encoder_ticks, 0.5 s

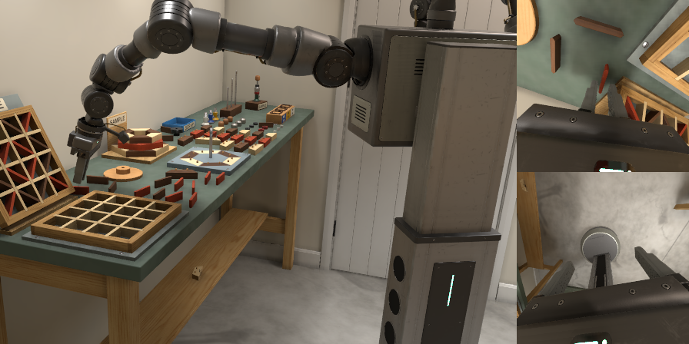R joints 134 21 -99 129 -67 36 -158, 367 -121 303, 0 0 -100, 0 -100 0, 110. L joints 13 105 -63 72 -39 13 157, 206 867 49, 4 26 -97, -99 15 0, 20. Torso joints 773. Base. Camera -1171 665 505, 93 -18 -30, -18 -98 5
3574,2285,920,3518,1280,2457,254,110,2198,3240,1335,2873,1606,2200,3837,20,773,0,0,2048

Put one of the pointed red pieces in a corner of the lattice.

3574,2285,921,3518,1280,2456,254,110,2189,3202,1335,2829,1617,2201,3816,20,773,0,0,2048
